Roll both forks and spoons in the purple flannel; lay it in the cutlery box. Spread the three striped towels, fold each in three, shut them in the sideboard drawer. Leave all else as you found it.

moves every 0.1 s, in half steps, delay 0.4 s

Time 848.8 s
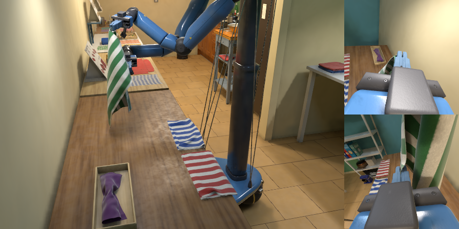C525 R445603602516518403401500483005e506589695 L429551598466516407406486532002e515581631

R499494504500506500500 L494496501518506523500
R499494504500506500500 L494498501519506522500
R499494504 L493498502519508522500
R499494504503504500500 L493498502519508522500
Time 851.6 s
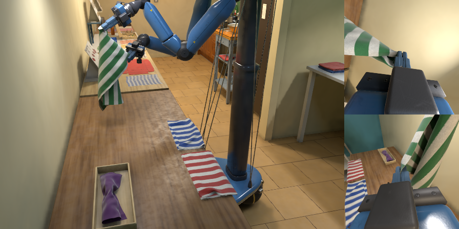C525 R441594618469525408406476525005e528600706 L418552602419548465466414461002e516585617

L500500500
hold
hold
hold
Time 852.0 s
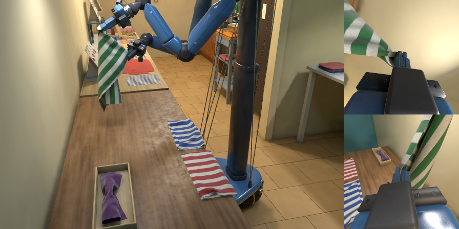C525 R440592621461524411410470531005e532601708 L416552603416547475471420448002e518586615

hold
L500498500501498498500
hold
L500500500500500500500
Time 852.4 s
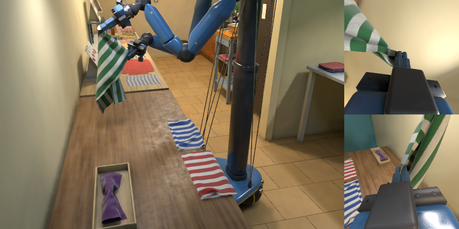C525 R440592622461524411410470532005e532601708 L416552603415547475471420447002e518586615

hold
hold
L502498501
hold
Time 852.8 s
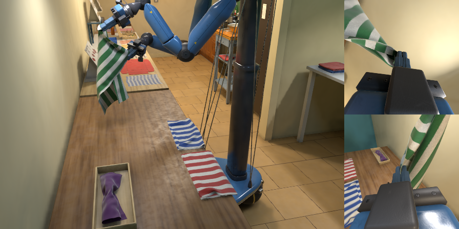C525 R440592622461524411410470532005e532601708 L416552603416548475471421447002e517585615

hold
hold
hold
hold
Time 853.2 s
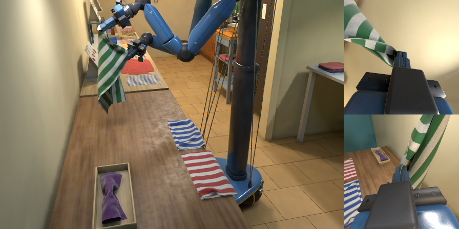C525 R440592622461524411410470532005e532601708 L416552603416547475471420447002e517585615

hold
hold
hold
hold
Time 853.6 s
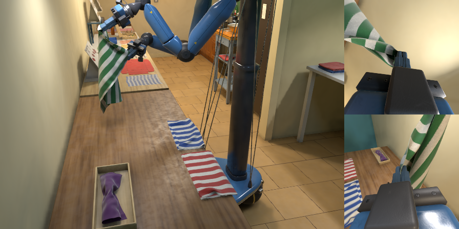C525 R440592622461524411410470532005e532601708 L416552603416547475471420447002e517585615

hold
hold
hold
hold
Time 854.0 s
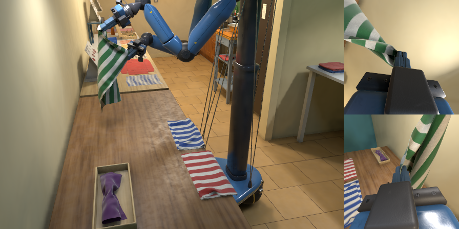C525 R440592622461524411410470532005e532601708 L416552603416547475471420447002e517585615

hold
hold
hold
hold
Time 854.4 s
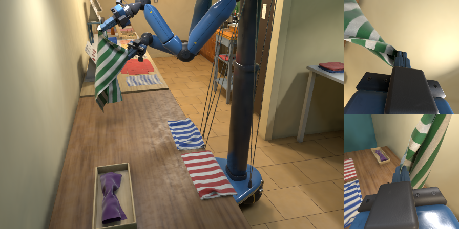C525 R440592622461524411410470532005e532601708 L416552603416547475471420447002e517585615

hold
hold
hold
hold
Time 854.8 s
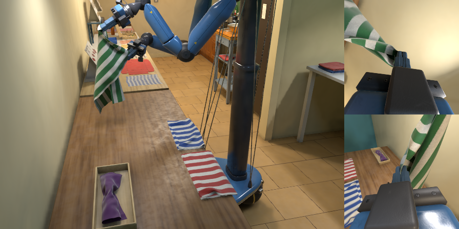C525 R440592622461524411410470532005e532601708 L416552603416547475471420447002e517585615

hold
hold
hold
hold
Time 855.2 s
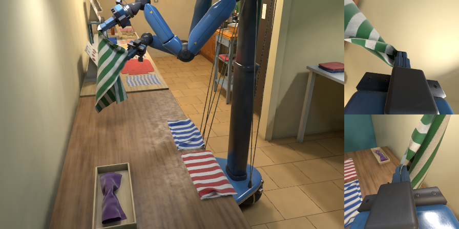C525 R440592622461524411410470532005e532601708 L416552603416547475471420447002e517585615

hold
hold
hold
hold
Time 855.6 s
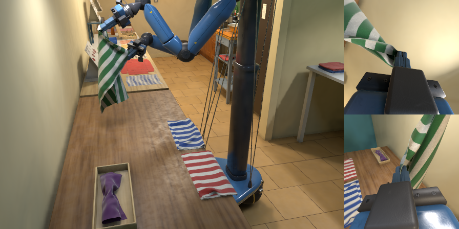C525 R440592622461524411410470532005e532601708 L416552603416547475471420447002e517585615

hold
hold
hold
hold
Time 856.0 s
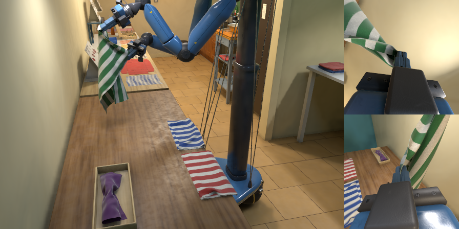C525 R440592622461524411410470532005e532601708 L416552603416547475471420447002e517585615

hold
hold
hold
hold
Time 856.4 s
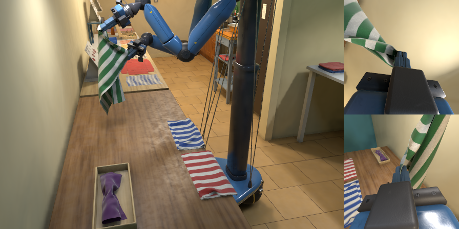C525 R440592622461524411410470532005e532601708 L416552603416547475471420447002e517585615

hold
hold
hold
hold
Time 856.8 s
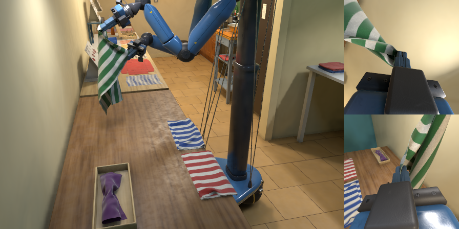C525 R440592622461524411410470532005e532601708 L416552603416547475471420447002e517585615

hold
hold
hold
hold
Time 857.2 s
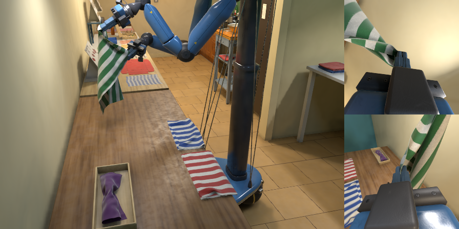C525 R440592622461524411410470532005e532601708 L416552603416547475471420447002e517585615

hold
hold
hold
hold
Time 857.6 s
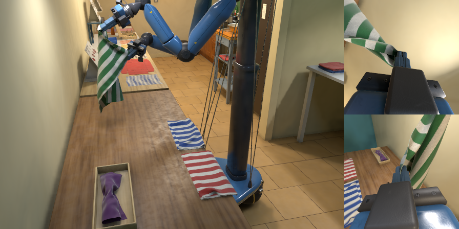C525 R440592622461524411410470532005e532601708 L416552603416547475471420447002e517585615

hold
hold
hold
hold
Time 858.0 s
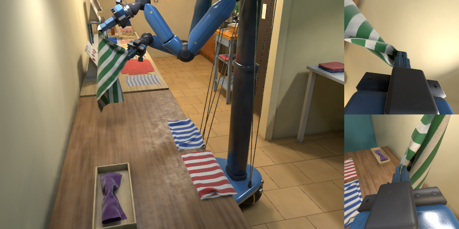C525 R440592622461524411410470532005e532601708 L416552603416547475471420447002e517585615

hold
hold
hold
hold
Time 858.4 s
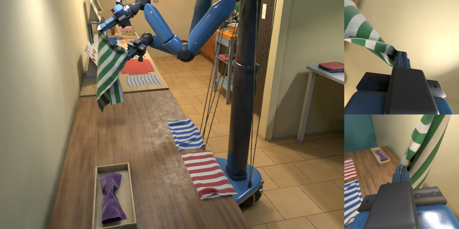C525 R440592622461524411410470532005e532601708 L416552603416547475471420447002e517585615

hold
hold
hold
hold
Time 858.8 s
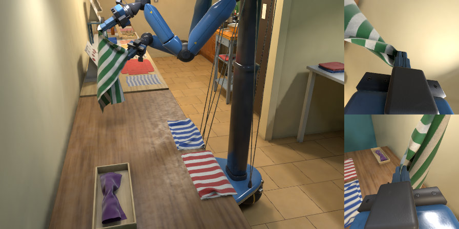C525 R440592622461524411410470532005e532601708 L416552603416547475471420447002e517585615

hold
hold
hold
hold
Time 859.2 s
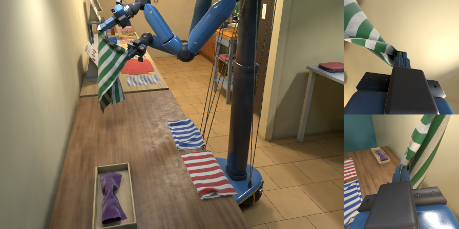C525 R440592622461524411410470532005e532601708 L416552603416547475471420447002e517585615

hold
hold
hold
hold
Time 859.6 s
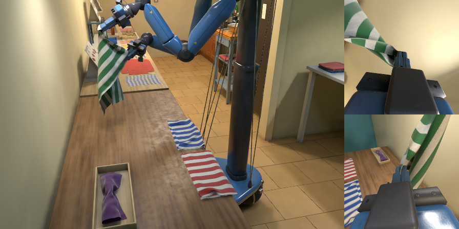C525 R440592622461524411410470532005e532601708 L416552603416547475471420447002e517585615

hold
hold
hold
hold
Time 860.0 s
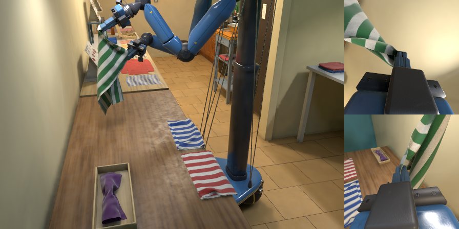C525 R440592622461524411410470532005e532601708 L416552603416547475471420447002e517585615

hold
hold
hold
hold
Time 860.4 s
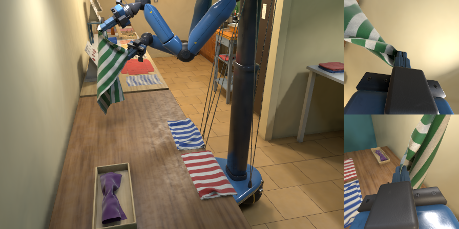C525 R440592622461524411410470532005e532601708 L416552603416547475471420447002e517585615

hold
hold
hold
hold
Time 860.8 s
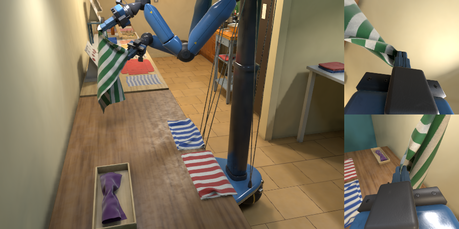C525 R440592622461524411410470532005e532601708 L416552603416547475471420447002e517585615

hold
hold
hold
hold
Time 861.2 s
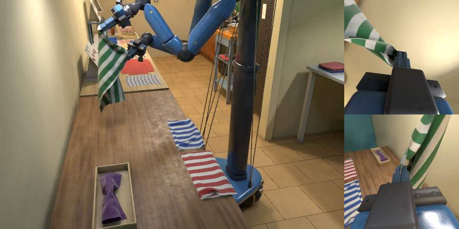C525 R440592622461524411410470532005e532601708 L416552603416547475471420447002e517585615

hold
hold
hold
hold
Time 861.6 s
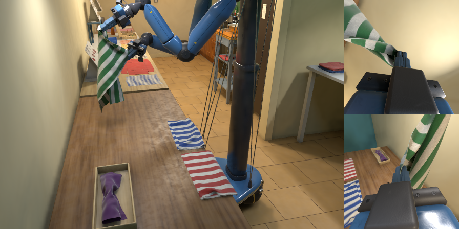C525 R440592622461524411410470532005e532601708 L416552603416547475471420447002e517585615

R500498503502500501500 L500500500504500501500
R504498505503502502500 L500500500509500502500
R503496510505504506500 L502502501514502501500
R503494512506506509500 L502502504519504502500
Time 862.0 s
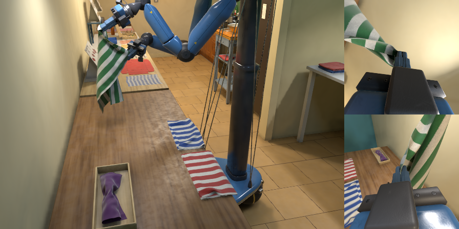C525 R440592622461524411410470532005e532601708 L416552603416547475471420447002e517585615

R504494515507508510500 L499502504524504501500
R504492518507508510500 L499504504529504502500
R500492520510508510500 L501506506530504503500
R497492520510508510500 L499506504530504503500
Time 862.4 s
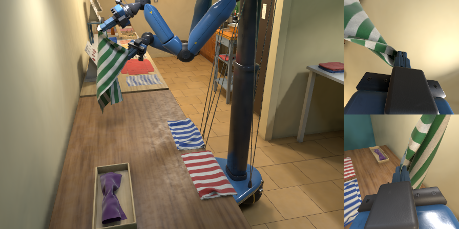C525 R441592623459525412411467532005e533601708 L416553603415548479471424442002e517585614

R496490522509510512500 L499504504529504502500
R495488524509510512500 L499506504530504500500
R495488524509508512500 L500506507532504501500
R496488522509506512500 L500504507530504503500
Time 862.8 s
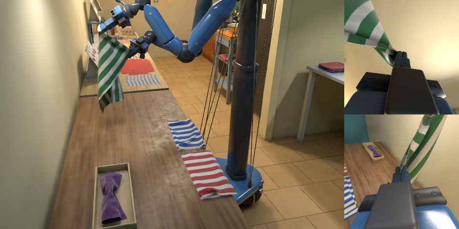C525 R441590628451527417417457535005e537602710 L416554605414550493470439427002e518586609

R495488524509510512500 L501504506529504502500
R494488525509510512500 L501504506529504502500
R492490527512508511500 L501506506528506499500
R488488529516510512500 L501508506529506494500
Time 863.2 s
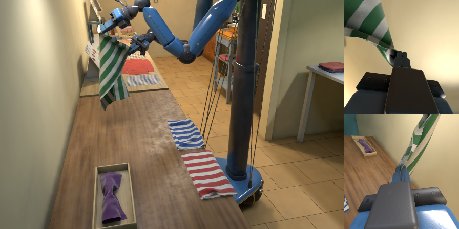C525 R440588633443528423424447537005e539603711 L415555606413550508468457416002e519586606

R486488529517510510500 L500508507528508493500
R483488530517510510500 L500508507528508493500
R479486532517510510500 L501508508529508494500
R478482533519510512500 L501506508529508494500
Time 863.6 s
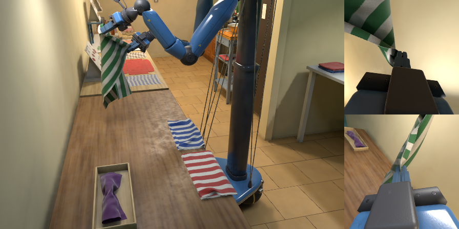C525 R438586638436529429430439538005e541603712 L416556607414547520465474410002e520587604

R478482533517510510500 L500508510528508493500
R475482534518510509500 L501506508528508493500
R473484532520510510500 L501508508528506493500
R474484531519510512500 L501508508528506493500
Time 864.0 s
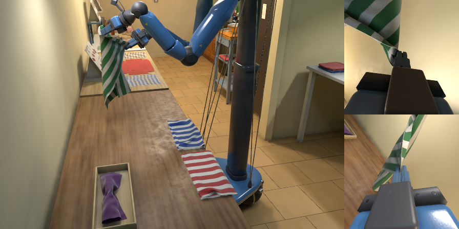C525 R434582646427532439440427533005e539603711 L416558609418545537458499409002e521587600

R474482531518510509500 L500508510528508493500
R473484532520510507500 L500508510528510493500
R472484531522510507500 L501506508528510493500
R470482530524508505500 L501506508528508493500
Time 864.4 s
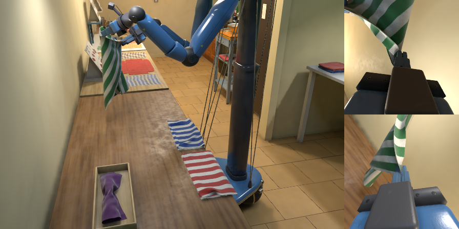C525 R429579652422535448447420527005e536602710 L416560611422541548455518413002e521587598

R467482530523508502500 L502506511529508492500
R466482532523508502500 L502508511529510492500
R464480531525508504500 L500506510528510493500
R463480530524510505500 L501506508526510492500
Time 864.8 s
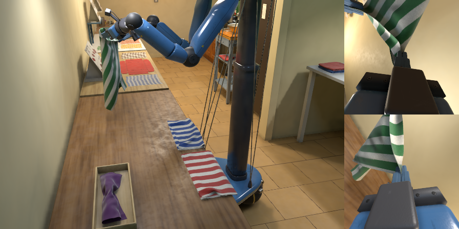C525 R423576659416537460454413517005e531601709 L416562613428533561451538422002e521587596

R464482525522508504500 L501506508523508492500
R469484522518506503500 L501504508521506496500
R479488514513504502500 L502504507515504496500
R488492509 L502502504510504497500
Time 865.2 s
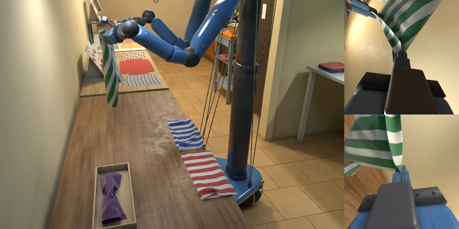C525 R415571666413541472456410503005e523599706 L416563615435523572449557436002e522587595

R496496505503502500500
hold
hold
hold
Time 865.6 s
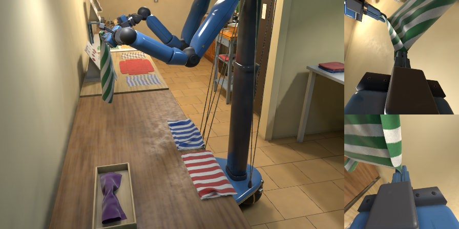C525 R408568671411542482458409493005e517596704 L416565617439514578449568448002e522587595

hold
hold
hold
hold
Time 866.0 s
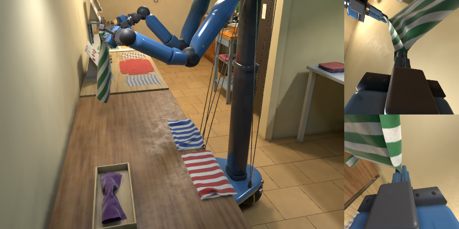C525 R408568671411543483458410492005e516595703 L416565617440513579448569450002e522586594

hold
hold
hold
hold
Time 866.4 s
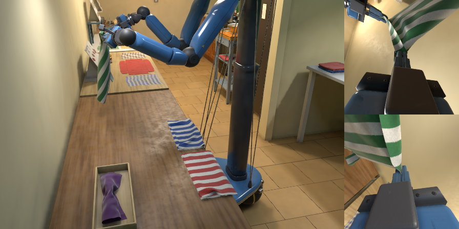C525 R408568671411543483458410492005e516595703 L416565617440513579448569449002e522586594

hold
hold
hold
hold
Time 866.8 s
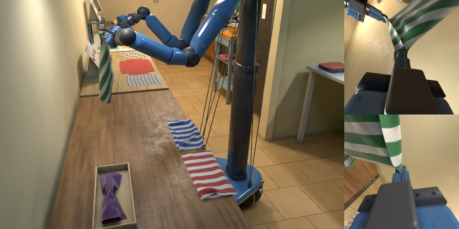C525 R408568671411543483458410492005e516595703 L416565617440513579448569449002e522586594

hold
hold
hold
hold
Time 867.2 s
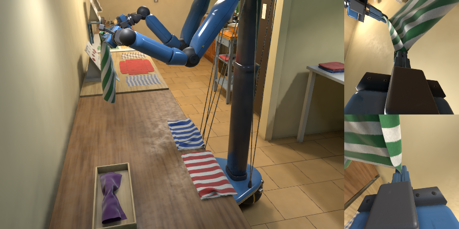C525 R408568671411543483458410492005e516595703 L416565617440513579448569449002e522586594

hold
hold
hold
hold
